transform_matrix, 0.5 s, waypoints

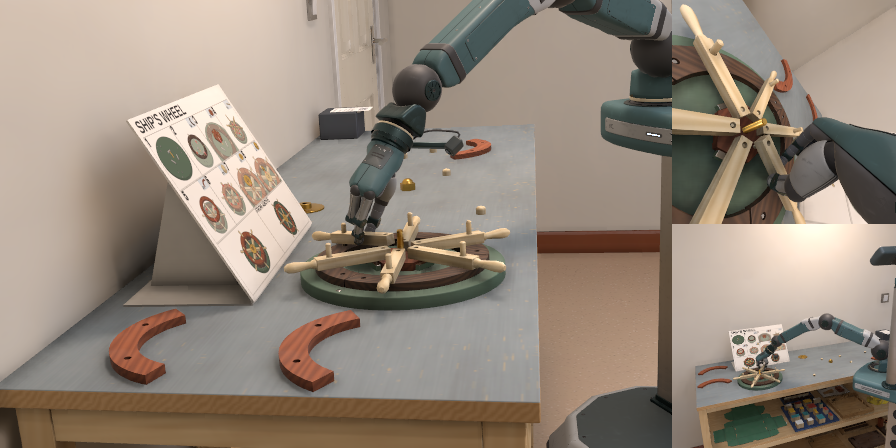R 775 240 53, 18 -23 -96, 77 64 -1, 5, tips 16 32 124, 16 60 125, 7 45 62. Base. Camera 1209 1491 417, -29 -92 -25, -95 32 -7
matrix: -0.615 0.769 0.177 0.775 0.735 0.639 -0.226 0.240 -0.287 -0.009 -0.958 0.053; gripper: 0.005; thumb: 0.016 0.032 0.124; index: 0.016 0.060 0.125; middle: 0.007 0.045 0.062
base: 0.000 0.000 0.000

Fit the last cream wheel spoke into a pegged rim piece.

matrix: -0.613 0.769 0.182 0.775 0.734 0.639 -0.231 0.240 -0.294 -0.008 -0.956 0.045; gripper: 0.000; thumb: 0.018 0.047 0.119; index: 0.018 0.046 0.120; middle: 0.007 0.044 0.063
